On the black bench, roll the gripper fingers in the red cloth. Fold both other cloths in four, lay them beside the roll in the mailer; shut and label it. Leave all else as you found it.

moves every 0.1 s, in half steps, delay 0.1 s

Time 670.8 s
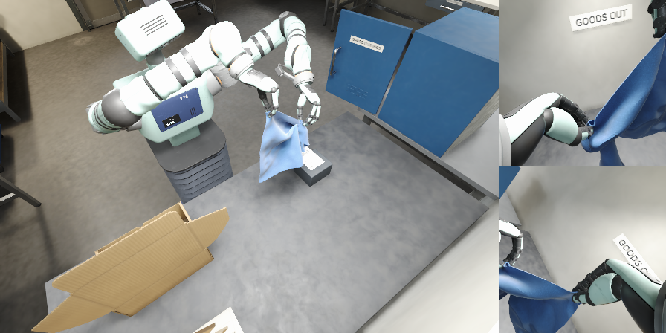C552 R506606375515596478577474442000t511535605i518543606m503541605e415592370 L532636396468581451429513569001t514466603i517452605m503453604e529611507

Li500505499
hold
hold
Li500505498
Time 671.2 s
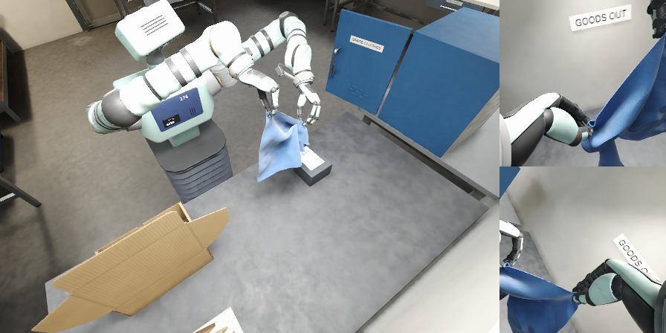C552 R506606375515596478577474442000t511535605i518543606m503541605e415592370 L532636396468581451429513569001t513466603i518452605m503453604e529611507

Lt500494499
hold
hold
Lt500494498i499506498m500501500
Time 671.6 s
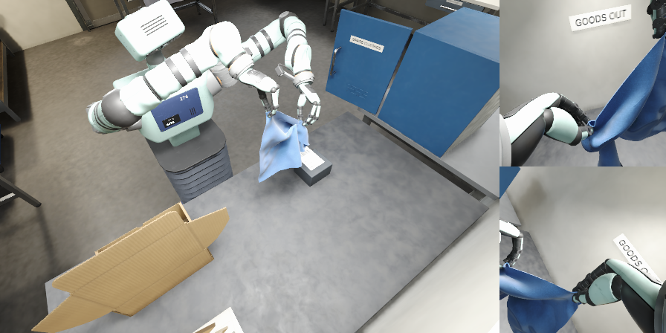C552 R506606375515596478577474442000t511535605i518543606m503541605e415592370 L532636396468581451429513569000t513465603i518452605m503453604e529611507

hold
hold
Lm500501500
Li500507498
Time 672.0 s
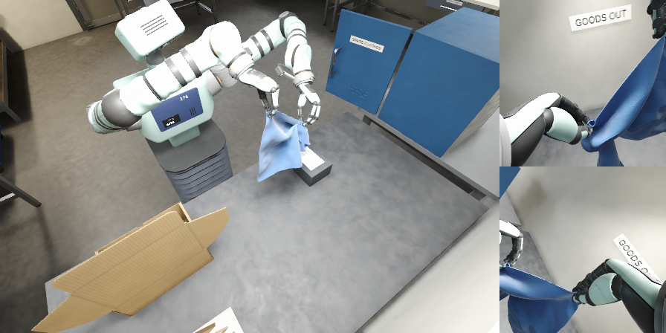C552 R506606375515596478577474442000t511535605i518543606m503541605e415592370 L532636396468581451429513569000t513465603i517452605m503454604e529611507

hold
hold
Lt500494498
hold
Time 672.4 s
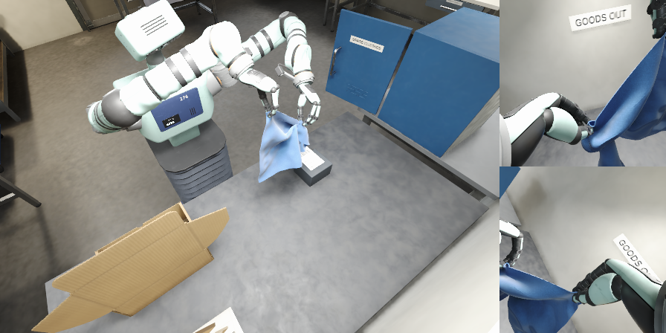C552 R506606375515596478577474442000t511535605i518543606m503541605e415592370 L532636396468581451429513569000t513465603i518452605m503454604e529611507

hold
Lm500501500
hold
Lt500493498
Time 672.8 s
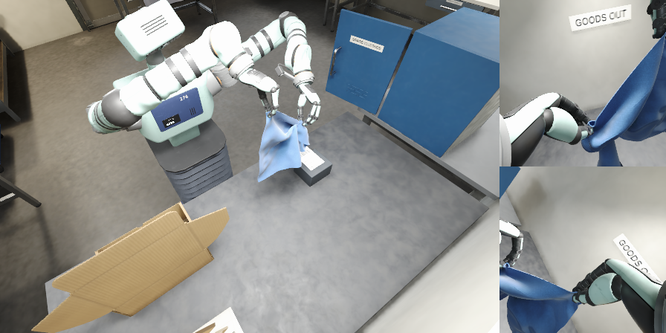C552 R506606375515596478577474442000t511535605i518543606m503541605e415592370 L532636396468581451429513569000t513465604i518452605m503455604e529611507

Li500507498
hold
hold
Lt500493497i499508497m500501499
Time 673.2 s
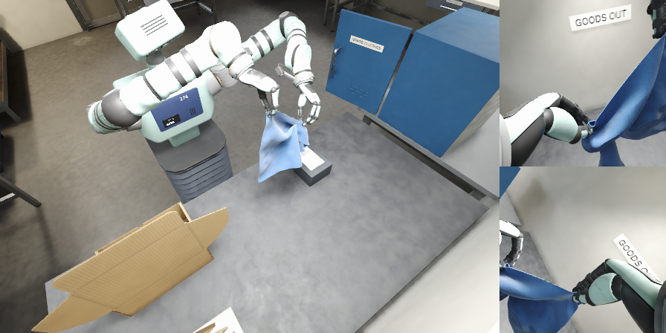C552 R506606375515596478577474442000t511535605i518543606m503541605e415592370 L532636396468581451429513569000t513465604i518452606m503455604e529611507

Lt500492497
hold
hold
hold
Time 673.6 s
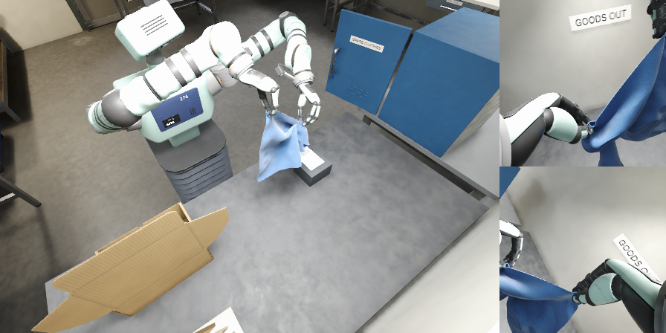C552 R506606375515596478577474442000t511535605i518543606m503541605e415592370 L532636396468581451429513569000t513465604i518452606m503456603e529611507

hold
hold
hold
Lt500495498i499506498m500500501
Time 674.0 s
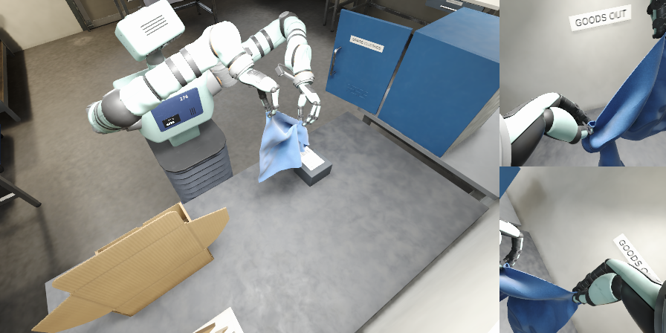C552 R506606375515596478577474442000t511535605i518543606m503541605e415592370 L532636396468581451429513569000t513465604i518452606m503456604e529611507

L498498501t500501500i500502499m500497501
Lt500505501i500499500m500495502
L497500502m500496501
L498500504t500508501i500495500m500494501
L500500503t500503500i500498500m500498500
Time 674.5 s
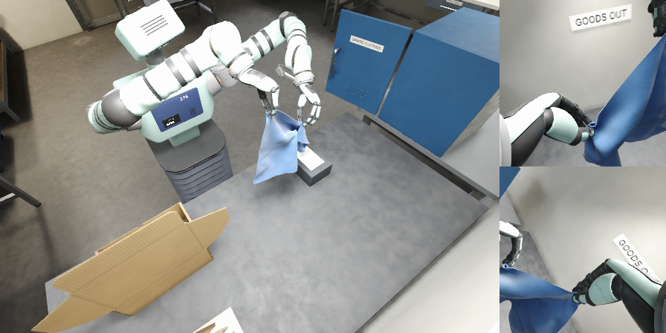C552 R506606375515596478577474442000t511535605i518543606m503541605e415592370 L533637396468581451429513569006t513470605i518451606m503451605e529611508

L501504504497502502500t500505500i500495500m500495500
R496496501 L503508508495504506500t500501500i500499500m500499500
L509512511494506512500t500504500i500496500m500496500
L513518513491508517500t500501500i500499500m500499500
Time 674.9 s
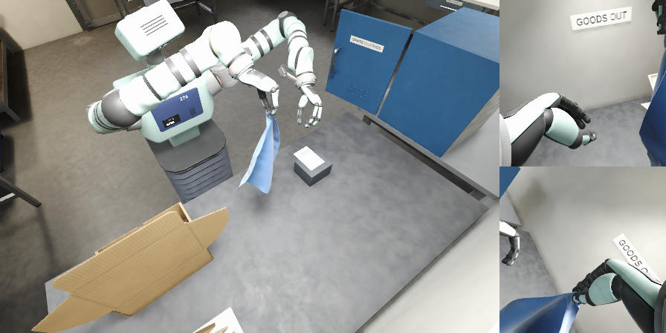C552 R506606375515596478577474442000t511535605i518543606m503541605e415592370 L534639397462578450430512571014t513474605i518448605m503448605e528612510

L513522513487510520500t500503500i500497500m500497500
L513522513486510518500t500501500i500499500m500499500
L510524510487510520500t500502500i500498500m500498500
L508526507489510521500i500499500m500499500
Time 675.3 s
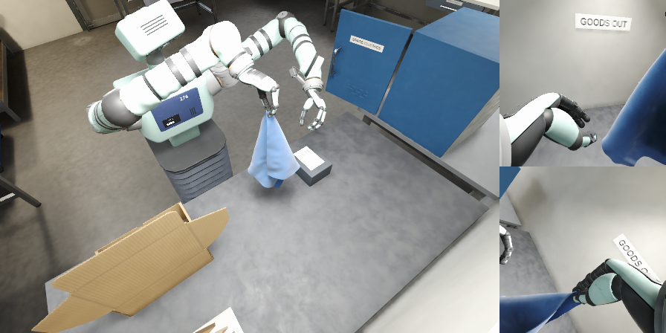C552 R506606375515596478577474442000t511535605i518543606m503541605e415592370 L537644400447566446434508575018t513476605i518445605m503445605e527613512

L502526503489510521500
L498518501493506513500
L497506500496502505500
L496498501
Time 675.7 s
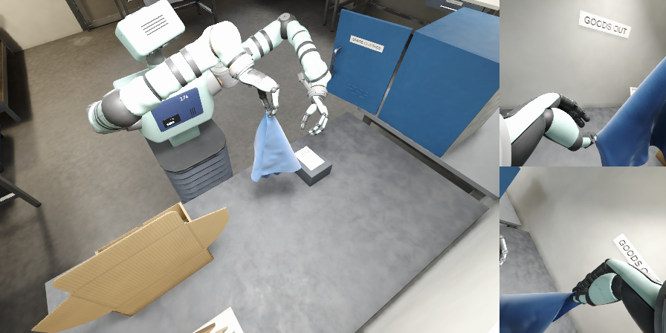C552 R506606375515596478577474442000t511535605i518543606m503541605e415592370 L538649400438557445437506577019t513477605i518445605m503445605e528614511

hold
hold
hold
hold
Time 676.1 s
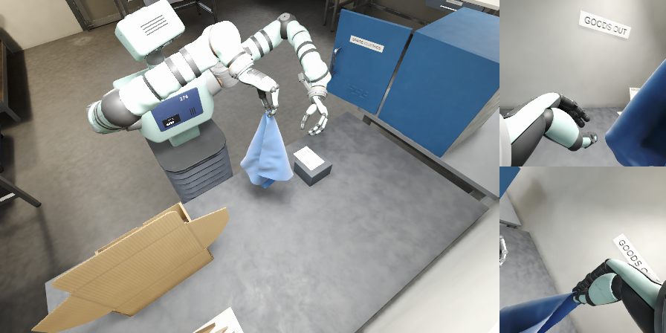C552 R506606375515596478577474442000t511535605i518543606m503541605e415592370 L537649400438556445437506578019t513477605i518445605m503445605e528614511

hold
hold
hold
hold
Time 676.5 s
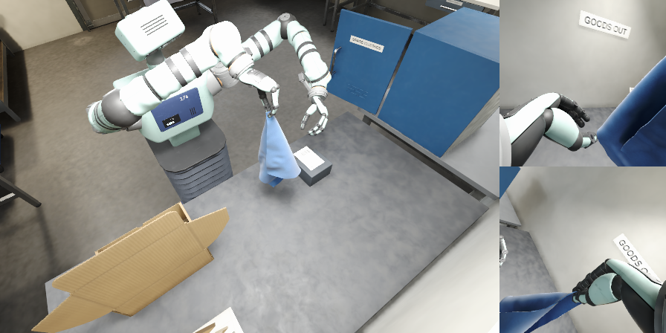C552 R506606375515596478577474442000t511535605i518543606m503541605e415592370 L537649400438556445437506578019t513477605i518445605m503445605e528614511

hold
hold
hold
hold
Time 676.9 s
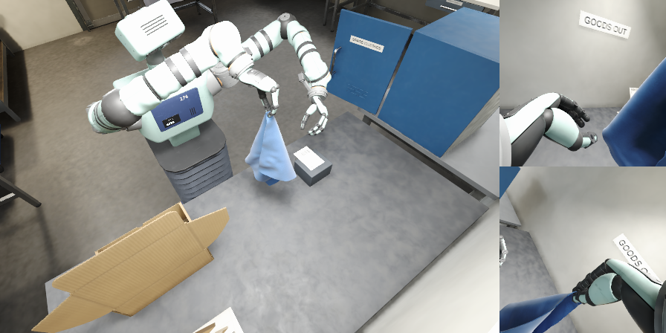C552 R506606375515596478577474442000t511535605i518543606m503541605e415592370 L537649400438556445437506578019t513477605i518445605m503445605e528614511

hold
hold
hold
hold
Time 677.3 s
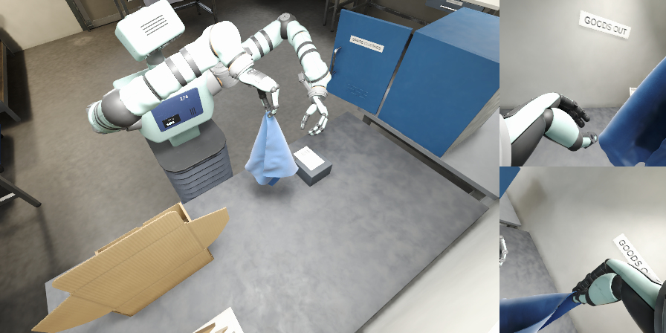C552 R506606375515596478577474442000t511535605i518543606m503541605e415592370 L537649400438556445437506578019t513477605i518445605m503445605e528614511

hold
hold
hold
hold
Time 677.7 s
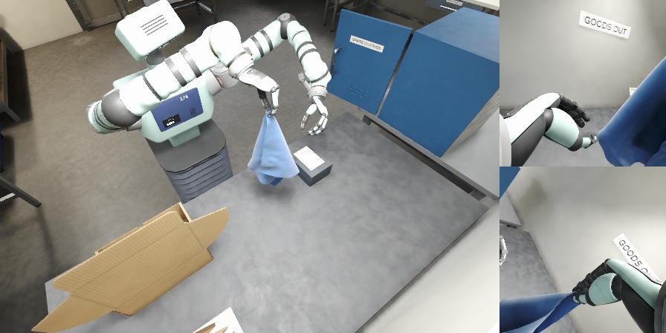C552 R506606375515596478577474442000t511535605i518543606m503541605e415592370 L537649400438556445437506578019t513477605i518445605m503445605e528614511

hold
hold
hold
hold
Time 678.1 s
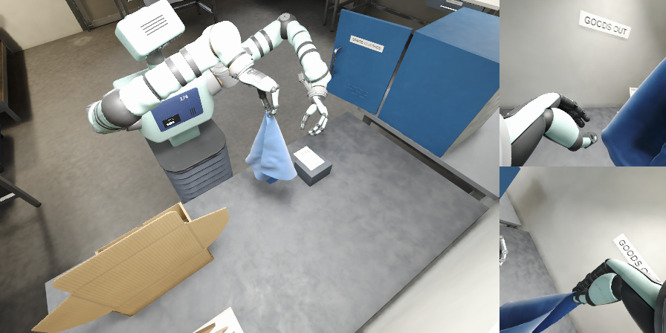C552 R506606375515596478577474442000t511535605i518543606m503541605e415592370 L537649400438556445437506578019t513477605i518445605m503445605e528614511

hold
hold
hold
hold
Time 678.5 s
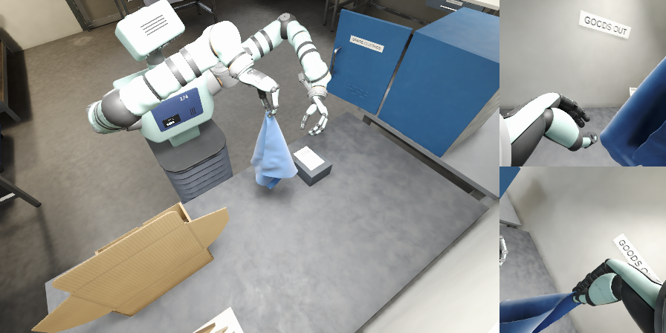C552 R506606375515596478577474442000t511535605i518543606m503541605e415592370 L537649400438556445437506578019t513477605i518445605m503445605e528614511

hold
hold
hold
hold
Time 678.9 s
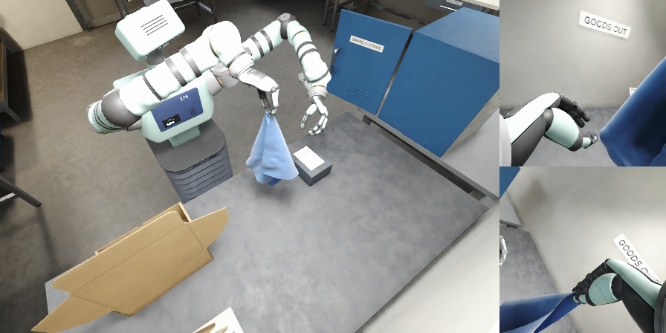C552 R506606375515596478577474442000t511535605i518543606m503541605e415592370 L537649400438556445437506578019t513477605i518445605m503445605e528614511

hold
hold
hold
hold
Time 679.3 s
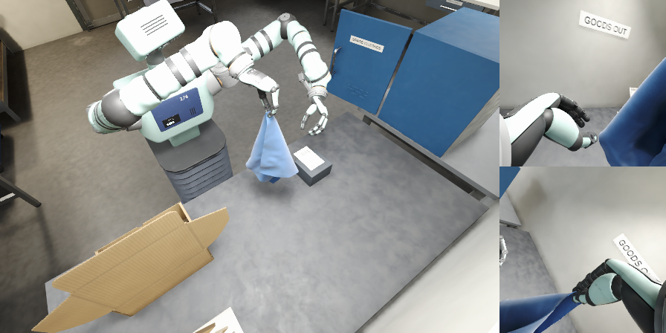C552 R506606375515596478577474442000t511535605i518543606m503541605e415592370 L537649400438556445437506578019t513477605i518445605m503445605e528614511

hold
hold
hold
hold
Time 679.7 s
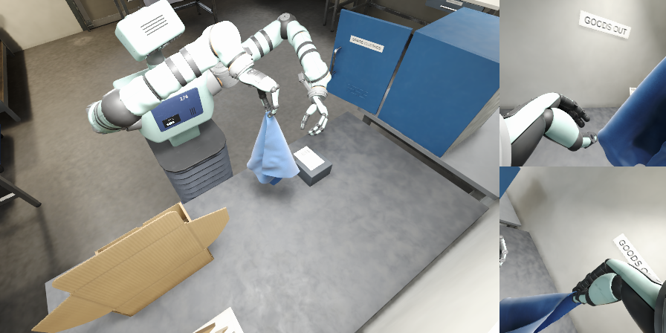C552 R506606375515596478577474442000t511535605i518543606m503541605e415592370 L537649400438556445437506578019t513477605i518445605m503445605e528614511

hold
hold
hold
hold
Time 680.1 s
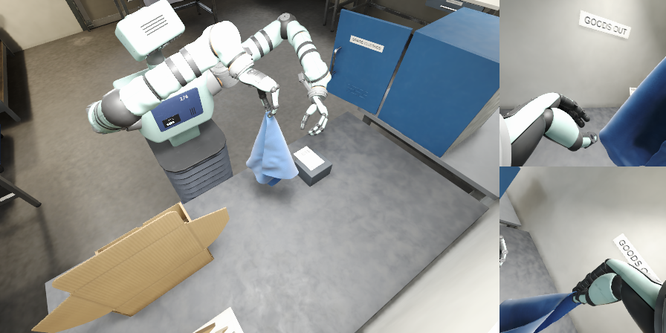C552 R506606375515596478577474442000t511535605i518543606m503541605e415592370 L537649400438556445437506578019t513477605i518445605m503445605e528614511

hold
hold
hold
hold
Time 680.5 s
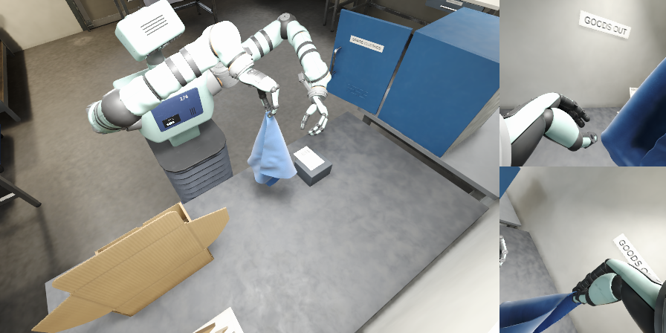C552 R506606375515596478577474442000t511535605i518543606m503541605e415592370 L537649400438556445437506578019t513477605i518445605m503445605e528614511

hold
hold
hold
hold
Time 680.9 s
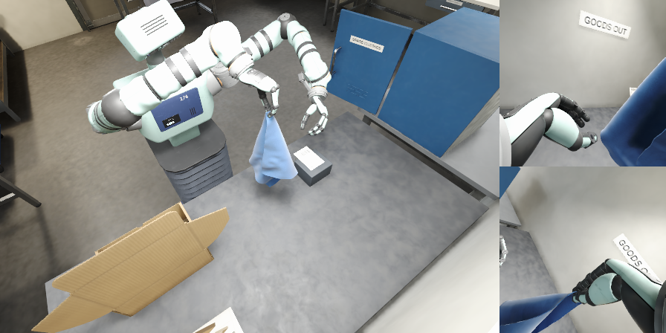C552 R506606375515596478577474442000t511535605i518543606m503541605e415592370 L537649400438556445437506578019t513477605i518445605m503445605e528614511

hold
hold
hold
hold
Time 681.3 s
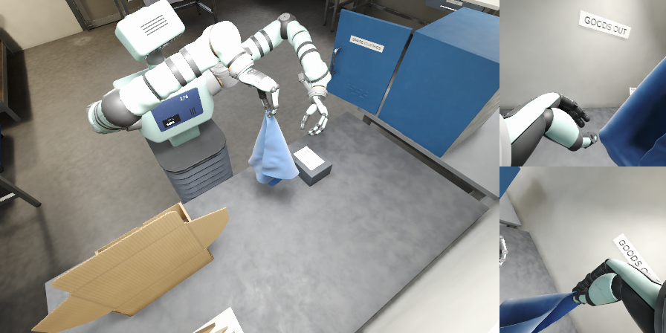C552 R506606375515596478577474442000t511535605i518543606m503541605e415592370 L537649400438556445437506578019t513477605i518445605m503445605e528614511

hold
hold
hold
hold
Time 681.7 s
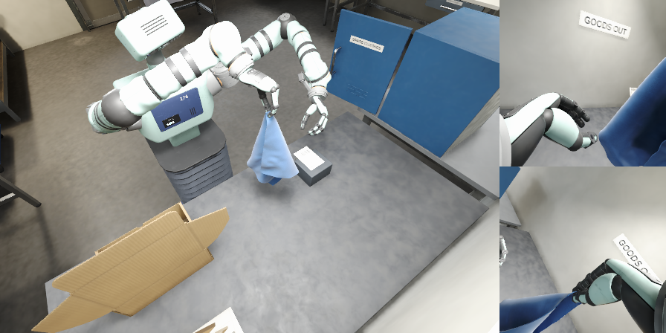C552 R506606375515596478577474442000t511535605i518543606m503541605e415592370 L537649400438556445437506578019t513477605i518445605m503445605e528614511

hold
hold
hold
hold
